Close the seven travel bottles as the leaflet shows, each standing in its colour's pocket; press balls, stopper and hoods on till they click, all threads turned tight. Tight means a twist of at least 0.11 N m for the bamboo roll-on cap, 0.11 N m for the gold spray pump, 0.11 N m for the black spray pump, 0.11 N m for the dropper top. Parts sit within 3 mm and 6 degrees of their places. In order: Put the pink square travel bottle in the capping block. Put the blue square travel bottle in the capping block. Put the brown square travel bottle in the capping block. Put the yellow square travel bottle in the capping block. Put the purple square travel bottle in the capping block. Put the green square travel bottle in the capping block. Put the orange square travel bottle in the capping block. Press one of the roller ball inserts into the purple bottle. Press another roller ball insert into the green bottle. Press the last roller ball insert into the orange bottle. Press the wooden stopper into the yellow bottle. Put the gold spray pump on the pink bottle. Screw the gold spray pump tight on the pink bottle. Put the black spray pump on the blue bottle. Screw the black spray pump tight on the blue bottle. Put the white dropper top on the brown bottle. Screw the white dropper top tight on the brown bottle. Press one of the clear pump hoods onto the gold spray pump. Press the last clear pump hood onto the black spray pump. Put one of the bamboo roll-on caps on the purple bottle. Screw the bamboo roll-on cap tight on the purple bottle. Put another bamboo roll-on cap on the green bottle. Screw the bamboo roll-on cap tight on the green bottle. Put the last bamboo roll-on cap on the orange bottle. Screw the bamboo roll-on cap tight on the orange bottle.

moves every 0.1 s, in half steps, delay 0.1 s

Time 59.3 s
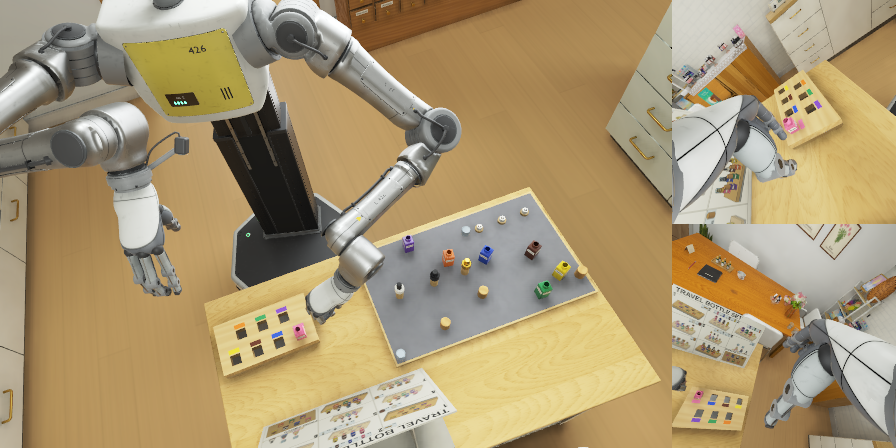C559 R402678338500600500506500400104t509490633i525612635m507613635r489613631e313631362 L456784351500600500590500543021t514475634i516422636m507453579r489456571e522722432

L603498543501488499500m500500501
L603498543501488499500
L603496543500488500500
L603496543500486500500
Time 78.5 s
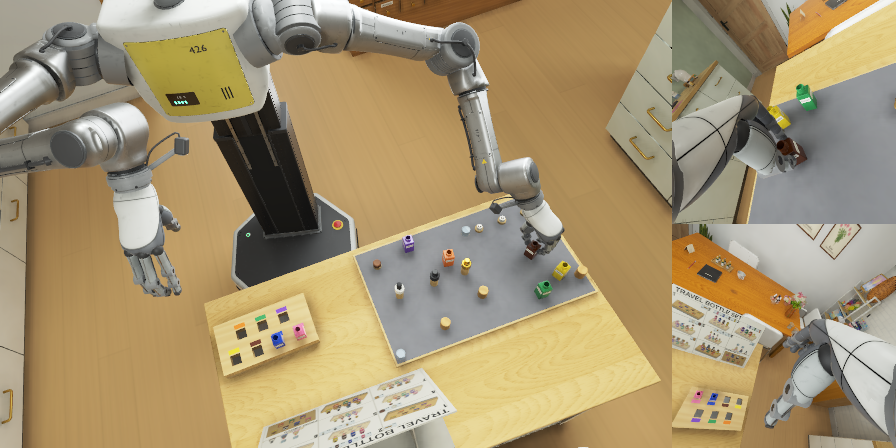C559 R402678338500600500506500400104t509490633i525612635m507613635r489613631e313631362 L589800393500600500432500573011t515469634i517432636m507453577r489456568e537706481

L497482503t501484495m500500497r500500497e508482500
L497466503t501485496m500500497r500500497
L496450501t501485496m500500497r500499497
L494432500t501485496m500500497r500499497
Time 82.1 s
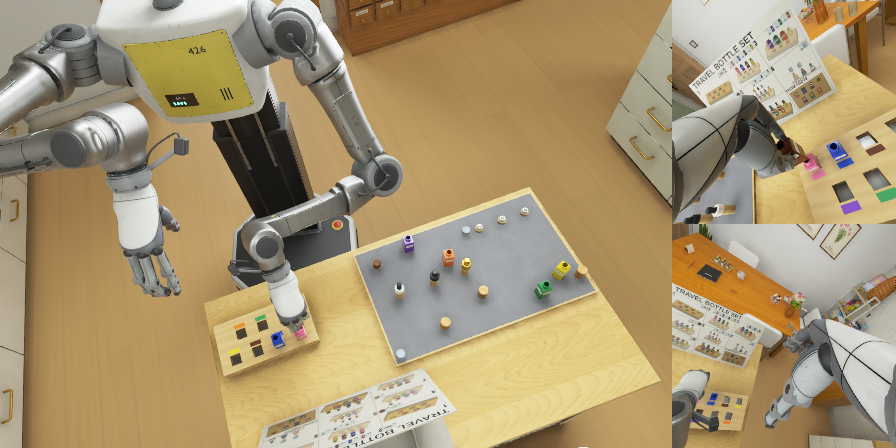C559 R402678338500600500505500400104t509490633i525612635m507613635r489613631e313631362 L430777341500600500461500592011t515469634i516432636m507452568r489453560e487744421

L396518469499506501500t501485496e418498454
L413534475499506501500t501485496e430498467
L435544481t500485496e445500480
L462550489t500485496e466502493
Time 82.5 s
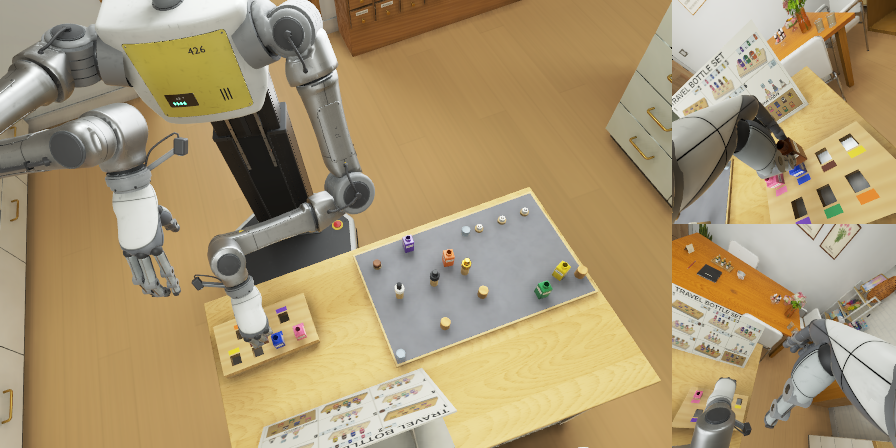C559 R402678338500600500505500400104t509490633i525612635m507613635r489613631e313631362 L410781334500600500465500594011t515469634i516432636m507452568r489453560e470744411

L482546495499502501500t500485496
L494534500t500485496
L499520501t500485496
L500508503t500485496
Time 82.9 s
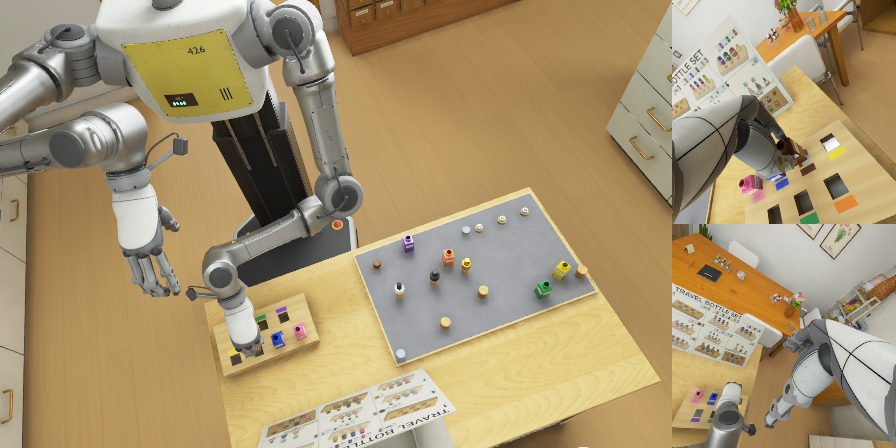C559 R402678338500600500506500400104t509490633i525612635m507613635r489613631e313631362 L404790332500600500466500594011t515469634i516432636m507452568r489453560e465744411

Lt500485496
Lt500485496
Lt500485496
Lt500485496
Lt500485496
Lt500485496
Lt500485496
L501500501t500485496
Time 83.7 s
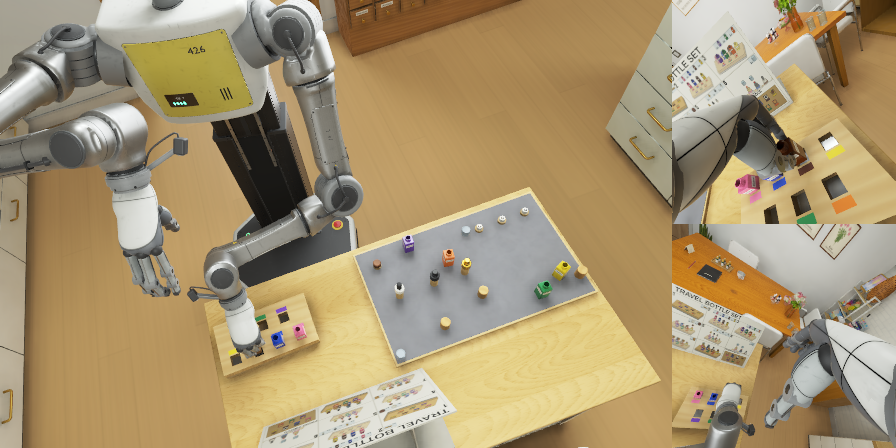C559 R402678338500600500506500400104t509490633i525612635m507613635r489613631e313631362 L404792332500600500466500594011t515469634i516432636m507452568r489453560e465745411

L503500503t500485496
Lt500485496
Lt500485496
Lt500485496
Lt500485496
L500500500t500485496
L501502499t500485496
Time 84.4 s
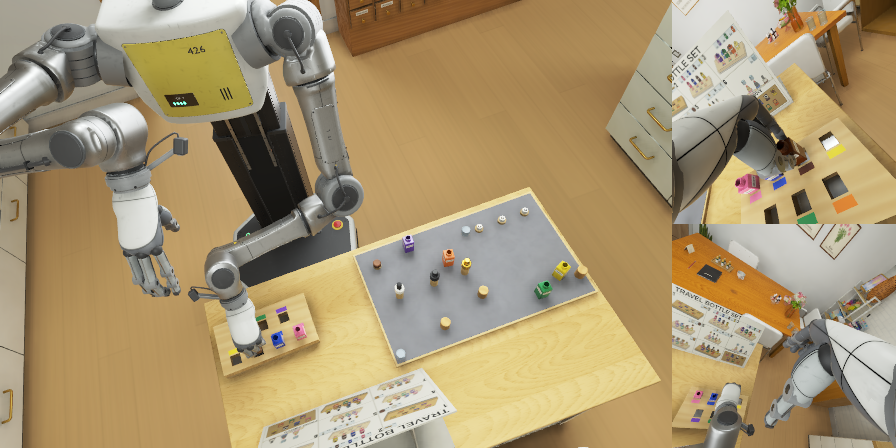C559 R402678338500600500506500400104t509490633i525612635m507613635r489613631e313631362 L404792332500600500466500594011t515469634i516432636m507452568r489453560e465745412

L500504500t500485496
L500506500t500485496
L500508503t500485496
L500508503t500485496
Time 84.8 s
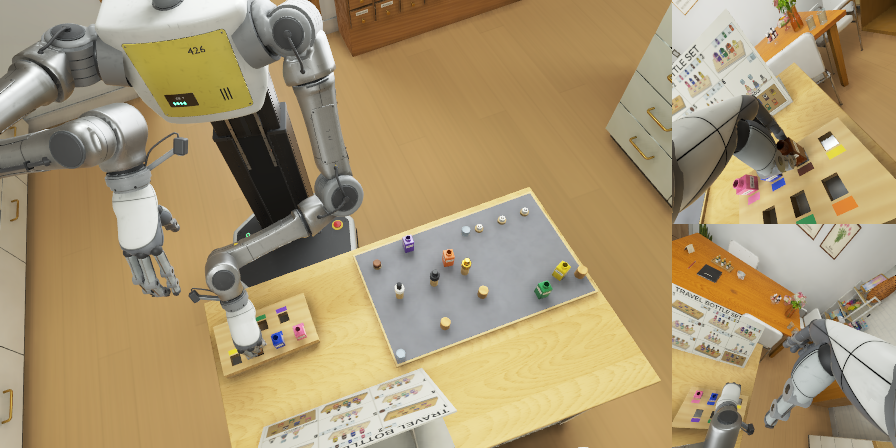C559 R402678338500600500506500400104t509490633i525612635m507613635r489613631e313631362 L404793331500600500466500594011t515469634i516432636m507452568r489453560e465745412

L500508503t500485496
L501508501t500485496
L501510501t500485496
L500510503t500485496
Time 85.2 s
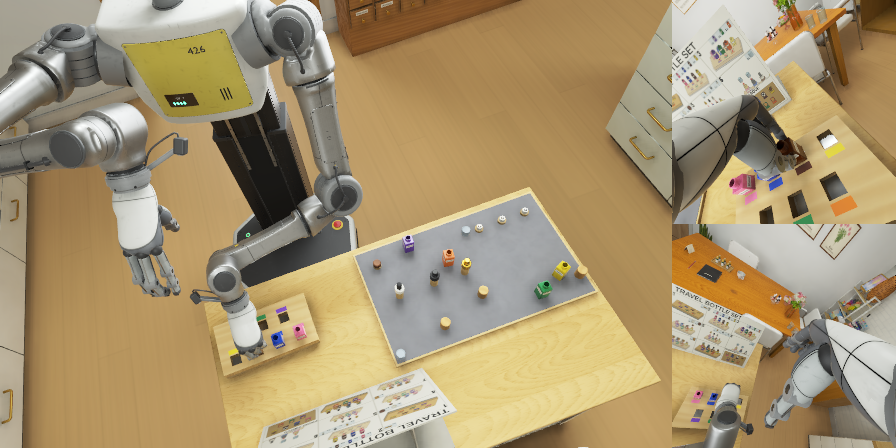C559 R402678338500600500506500400104t509490633i525612635m507613635r489613631e313631362 L404795331500600500466500594011t515469634i516432636m507452568r489453560e465745412

L500508503t500485496
L501508501t500485496
L501508501t500485496
L500508503t500485496
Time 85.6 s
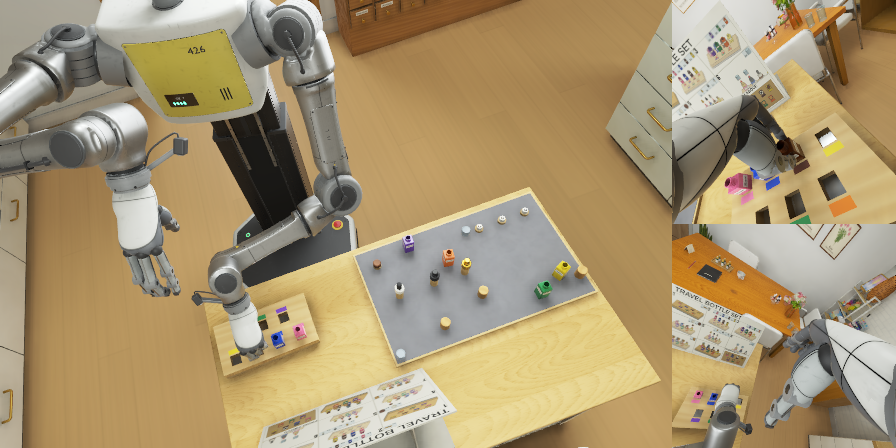C559 R402678338500600500506500400104t509490633i525612635m507613635r489613631e313631362 L404798331500600500466500594011t515469634i516432636m507452568r489453560e464746413

L500506503t500485496
Lt500485496
Lt500485496
Lt500485496
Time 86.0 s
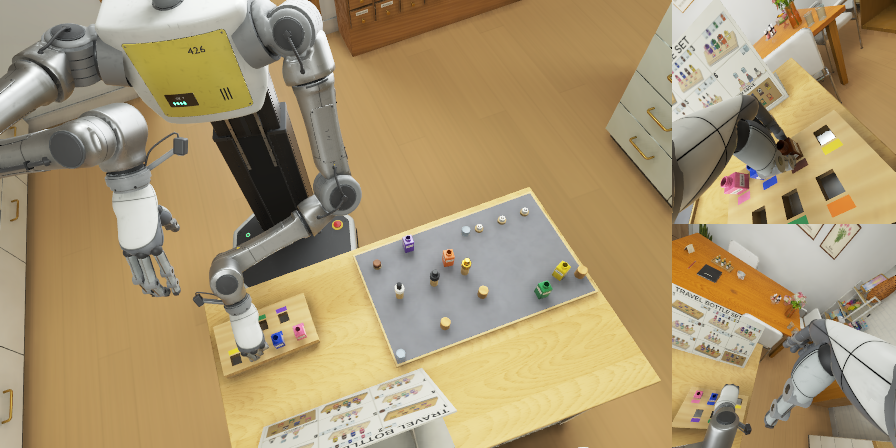C559 R402678338500600500506500400104t509490633i525612635m507613635r489613631e313631362 L404799331500600500466500594011t515469634i516432636m507452568r489453560e464746413

Lt500485496
Lt500492498i501508498
L501496501t500499500i500501500
Lt500501500i500499500
L500494503
L500492503t500501500i500499500
L500486503
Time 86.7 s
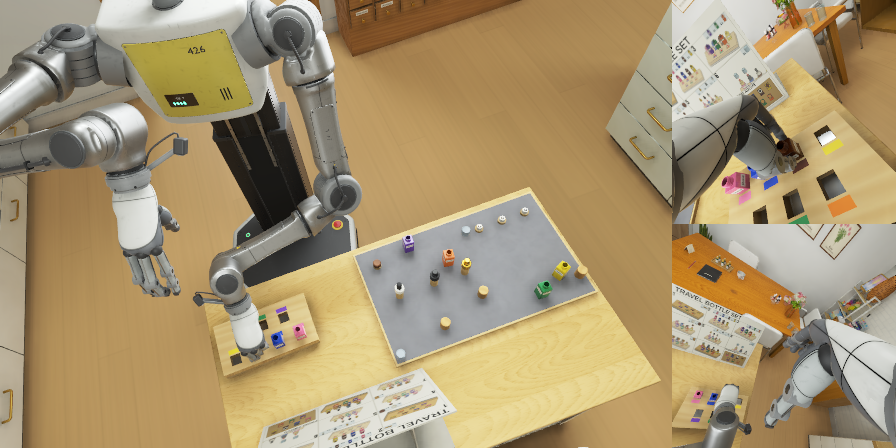C559 R402678338500600500506500400104t509490633i525612635m507613635r489613631e313631362 L404799332500600500466500594014t515471634i516430636m507452568r489453560e464746413

L500474500t499504500i500495500m500500501r500500501
L499460501t499506500i500493500m500500502r500502505e505490485
L513450505t499504500m500501507r500501505e517490486
L535446511500498500500t500501500m500502508r500501506e533494497
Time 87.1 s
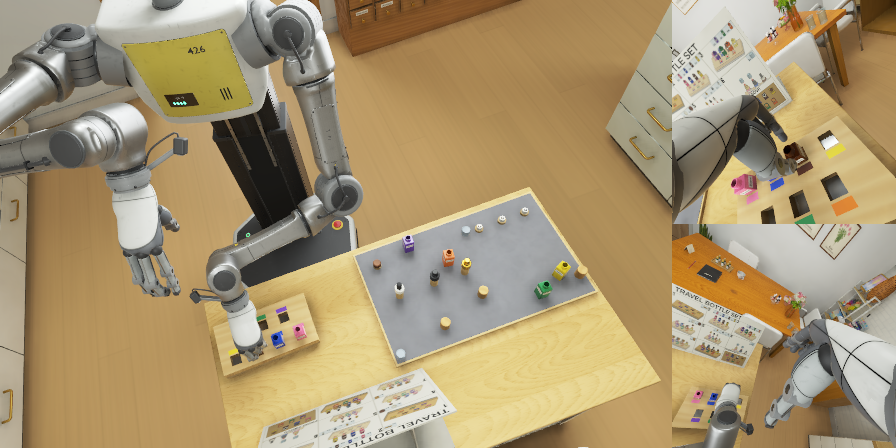C559 R402678338500600500506500400104t509490633i525612635m507613635r489613631e313631362 L404793331499600500466500594021t514476634i516424636m507452570r489454563e465745412

L566454518500496500500m500501508r500501505e552496511
L593470523500494500500r500502505e571496526
L611484527501494499500e582496538
L618492529501494499500m499499502r500501502e586494545
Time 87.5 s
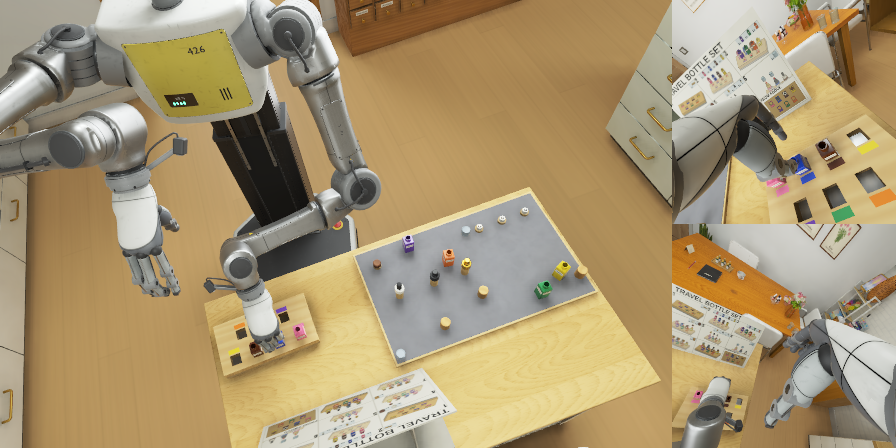C559 R402678338500600500506500400104t509490633i525612635m507613635r489613631e313631362 L419785335499600499464500593022t514476634i516423636m507453579r489456570e476744415

L617496528500494500500e583490548
L614498527500494500500m500500501e581486551
L615498529501492499500e578480550
L615498529501492499500e576476552
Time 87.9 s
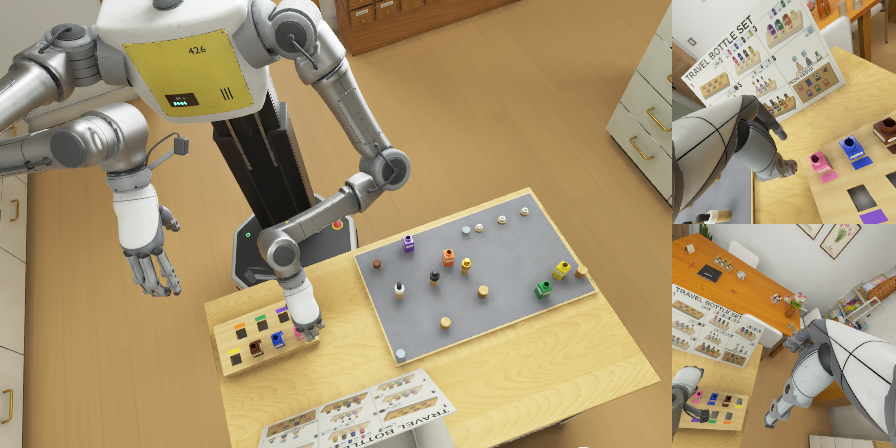C559 R402678338500600500506500400104t509490633i525612635m507613635r489613631e313631362 L443784340499600500460500592022t514476634i516422636m507453580r489457571e494743425

L615498529500494500500e575472553
L614498527500494500500e572468553
L615496529499494499500e568464554
L615496529499494499500e563460553
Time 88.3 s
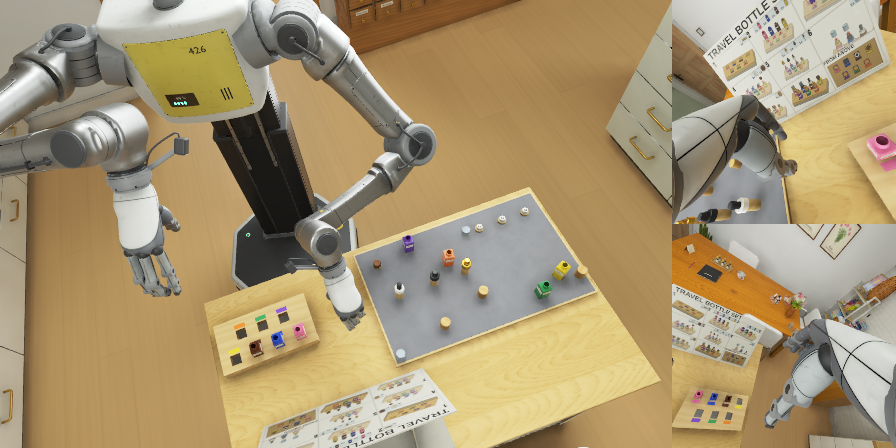C559 R402678338500600500506500400104t509490633i525612635m507613635r489613631e313631362 L467784346499600500455500590022t514476634i516422636m507453580r489457571e510737437

L614498527500494500500e561458553
L614498527500492500500e555454550
L614496527501492499500
L615496529500494497500
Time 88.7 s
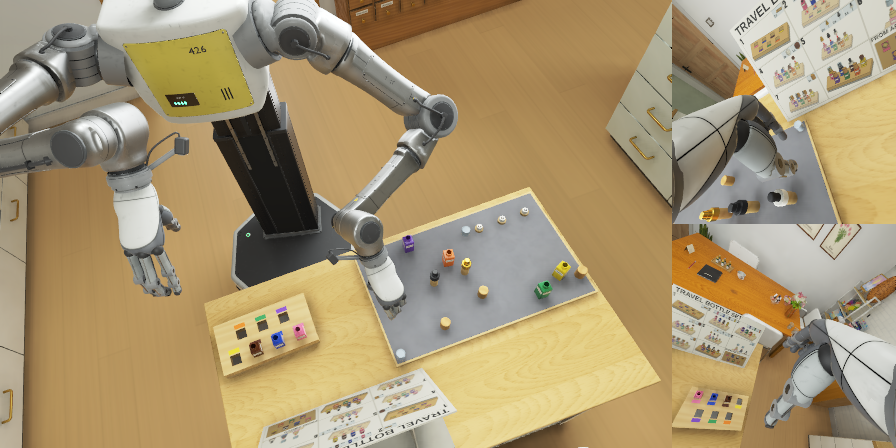C559 R402678338500600500506500400104t509490633i525612635m507613635r489613631e313631362 L491784351499600500451500587022t514476634i516422636m507453580r489457571e523728449

L614496530499494499500
L614496530500494500500e541448544
L612496529500492500500e537446536
L614496527499492499500e532448533
